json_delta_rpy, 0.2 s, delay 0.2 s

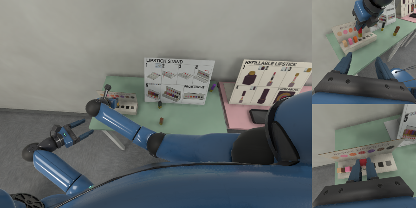R 573 122 128, 62 -24 -74, -35 -94 1, 18. L 438 282 127, 50 -74 -45, -86 -48 -18, 69. Base. Camera 96 -15 797, 50 -13 -86, -24 -97 0

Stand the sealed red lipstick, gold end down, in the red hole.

{"right": {"grip": 0.12}}
